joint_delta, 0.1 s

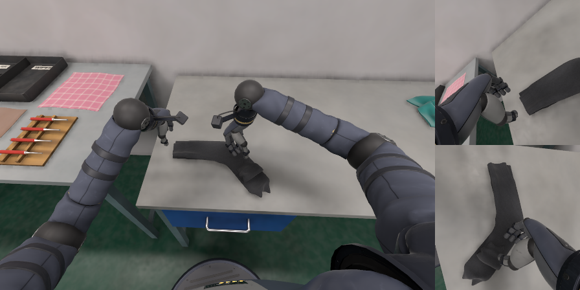R joints 55 38 -59 104 62 -99 28, 464 -165 861, -47 -24 -85, 76 38 -53, 40, tips 15 19 124, 21 74 126, 4 74 125, -12 75 121, -28 77 109. L joints 38 15 -37 106 19 -92 30, 564 62 899, 3 -1 -100, -97 24 -3, 46, tips 15 -16 124, 21 -77 125, 4 -78 126, -12 -78 122, -28 -80 110. Torso joints 669. Base. Head -12 52. Camera 124 -15 1374, 60 -13 -79, -21 -98 0

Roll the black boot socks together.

R479547528583483540522499t500499500i501501500m500500500r500500500l500500500 L500500500501499499500501t500501500i500500500m500499500r500500500l500500500 B500500500 E500500
